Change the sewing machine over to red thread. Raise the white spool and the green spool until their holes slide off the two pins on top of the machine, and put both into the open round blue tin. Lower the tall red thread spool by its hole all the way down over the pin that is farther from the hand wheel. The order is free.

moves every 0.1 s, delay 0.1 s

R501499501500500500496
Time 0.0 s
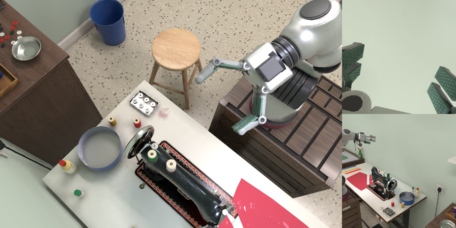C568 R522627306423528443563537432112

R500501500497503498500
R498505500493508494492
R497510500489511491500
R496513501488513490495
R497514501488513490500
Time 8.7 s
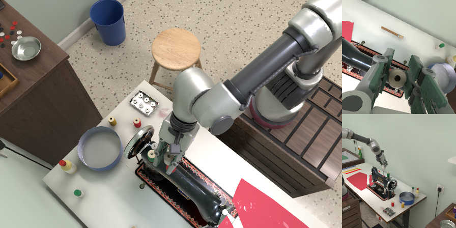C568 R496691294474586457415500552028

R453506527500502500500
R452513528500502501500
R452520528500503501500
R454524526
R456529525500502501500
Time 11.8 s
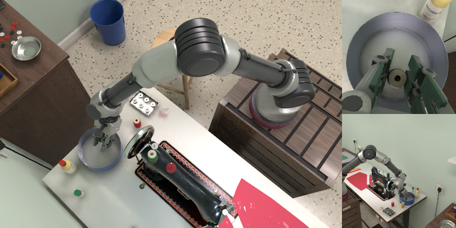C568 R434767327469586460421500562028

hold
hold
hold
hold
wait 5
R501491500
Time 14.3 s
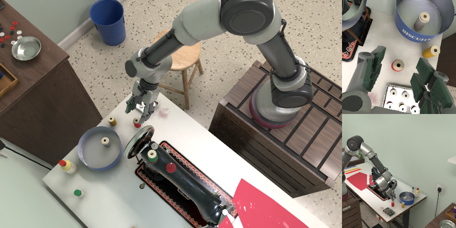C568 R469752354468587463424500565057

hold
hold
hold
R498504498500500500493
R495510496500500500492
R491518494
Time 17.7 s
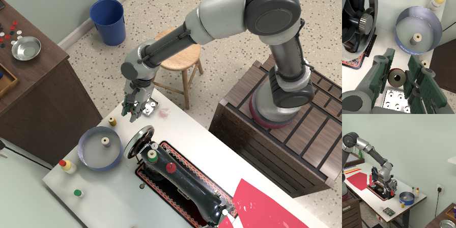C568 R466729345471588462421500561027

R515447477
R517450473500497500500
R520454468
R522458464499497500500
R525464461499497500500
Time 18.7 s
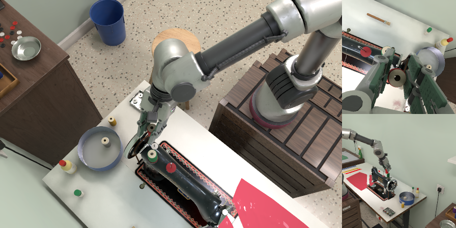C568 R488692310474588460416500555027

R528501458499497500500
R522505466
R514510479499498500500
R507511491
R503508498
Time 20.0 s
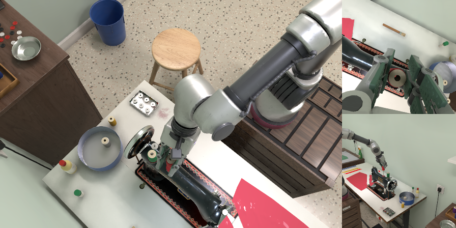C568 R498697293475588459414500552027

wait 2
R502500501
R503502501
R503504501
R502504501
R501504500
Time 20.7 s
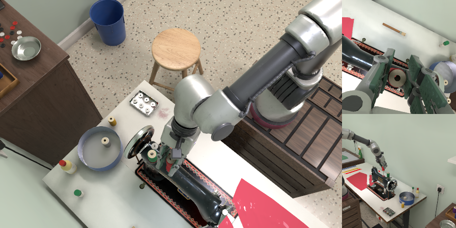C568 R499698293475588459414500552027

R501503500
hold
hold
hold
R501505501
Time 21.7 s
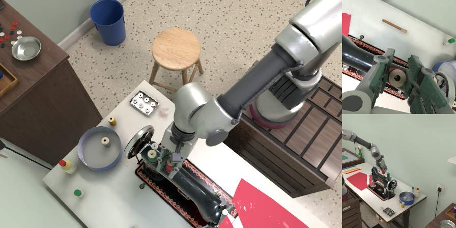C568 R499710293475588459414500552027

R501513500
R501506501500500500517
hold
hold
hold
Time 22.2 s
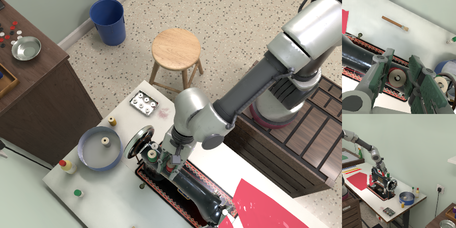C568 R499714293475588459414500552043

hold
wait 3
R501492500
R501484500
R501475500
R500470501500500500507
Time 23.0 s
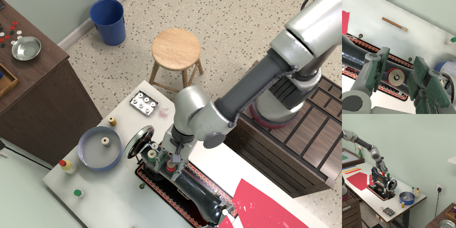C568 R499709293475588459414500552044

R497471507499500501500
R492475515499500501512
R484481525499500501500
R479484532498500501500
R481489529
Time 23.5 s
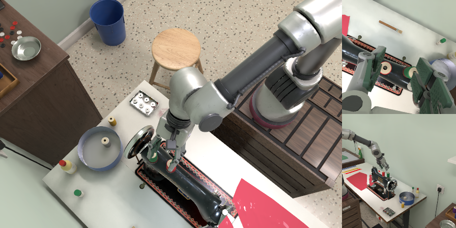C568 R494698300474587457414500552056

R487493521499500501500
R494497511500500501500
hold
hold
hold
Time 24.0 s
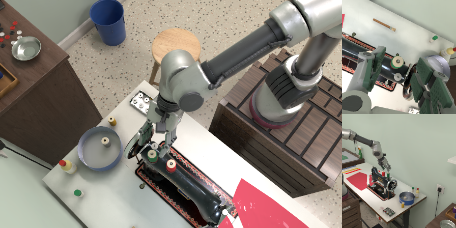C568 R489696308473586456414500551056

hold
hold
R502498500
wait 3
R499504496500500500493
R496510493500500500492
R494518489
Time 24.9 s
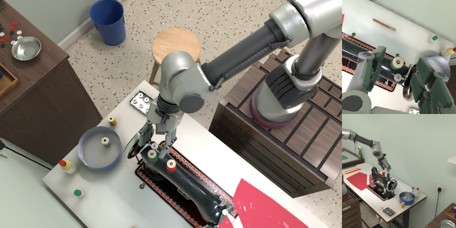C568 R488698306473586456414500552056

R493522488
R493526488
R495526491
R498521494
R499513496
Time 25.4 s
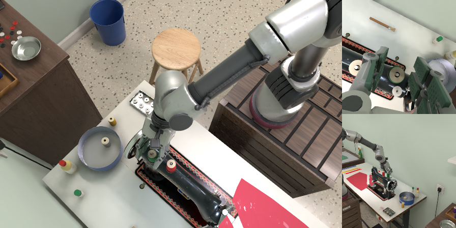C568 R484711301473586456414500552048

R500506498
hold
hold
R501498501500500500473
hold
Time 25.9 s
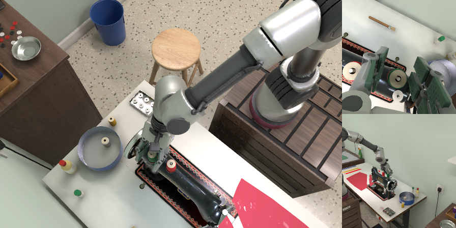C568 R484713300473586456414500552048

R501498500
hold
R502498500
hold
hold
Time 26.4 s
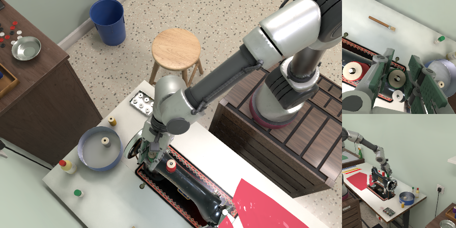C568 R484713300474586456414500552028

hold
hold
R501498500500500500490
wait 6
R501492500
R501484500
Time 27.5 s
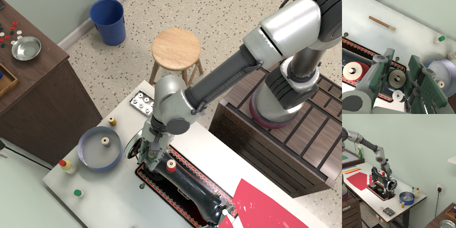C568 R484712300474586456414500552028

R501474500
R501467500
R501460500
R500460501
R495470503
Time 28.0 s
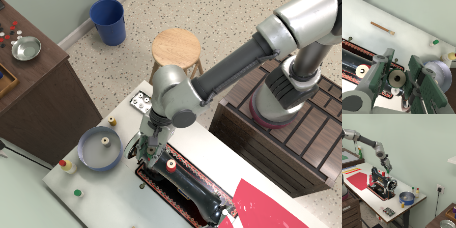C568 R484696300474586456414500552028

R487485505500501500500
R474502508499502500500
R463513511
R456523515500502500500
R455528516500503501500
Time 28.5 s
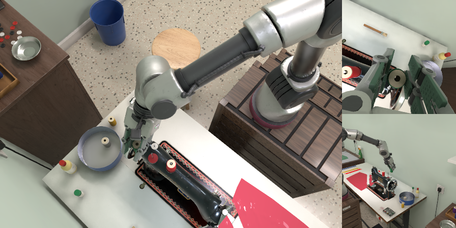C568 R470698305473586456415501553028

R456532515500503501500
R457534514500503501500
R458535514500503501500
R460537514500503501500
R461539513
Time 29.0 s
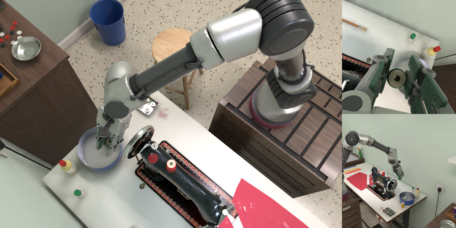C568 R447716311471586457418501557028

R463541512500502501500
R465543512500503501500
R469544511500503501500
R474545509500503501500
R480544507500503501500
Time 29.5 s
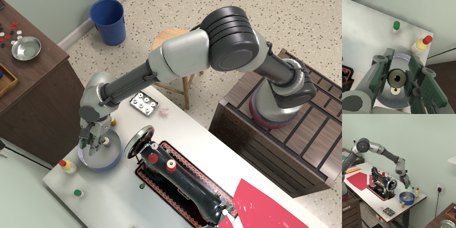C568 R430738317469586458420501560028

R488536504
R495525502
R500511500
hold
R502498500
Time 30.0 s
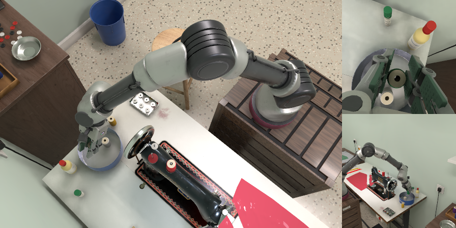C568 R426750318468585459421500562028

hold
hold
R501504500501501500500
R501512500
R501524499
R501531499
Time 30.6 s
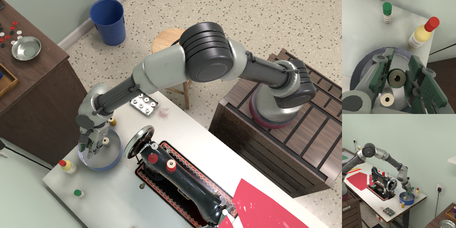C568 R426755318468586460422500562028

R502534499
R502529500
R501518500
R501508500500500500516
R501501500
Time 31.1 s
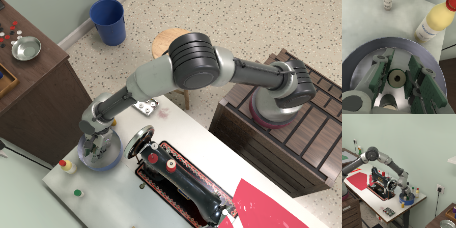C568 R426768317468586460422500562028

hold
hold
hold
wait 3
R501490500
R501482500
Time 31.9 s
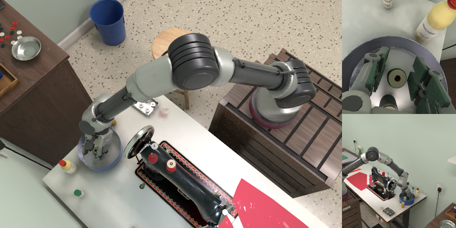C568 R426768317468586460422500562044

R501471500
R502465501500500500505
R506461506
R512461513500500500510
R520463522
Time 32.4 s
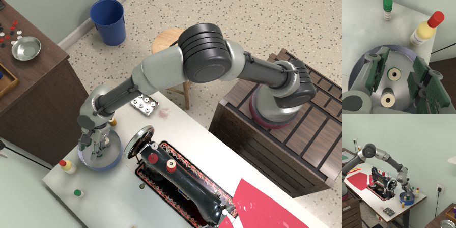C568 R428752320468586460422500562044

R525465530500500500512
R529469533
R528474532
R522481525
R516488518
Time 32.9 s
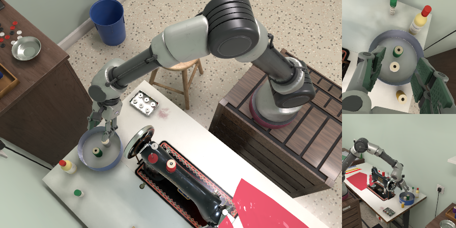C568 R440738335467586460422499562056

R509494509
hold
R501498500
hold
hold
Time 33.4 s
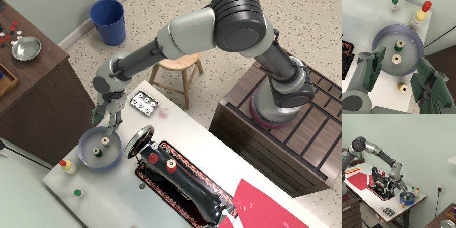C568 R442737337468586460422500562056

hold
hold
hold
hold
hold
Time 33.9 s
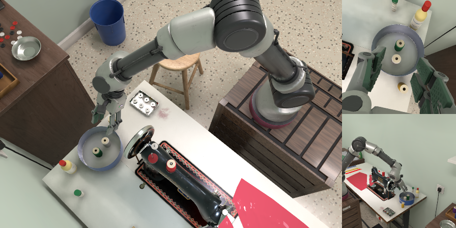C568 R442737337468586460422500562056

hold
hold
hold
hold
hold
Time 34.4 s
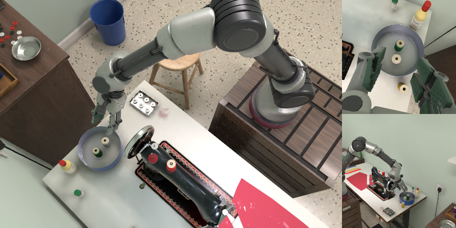C568 R442737337468586460422500562056

done
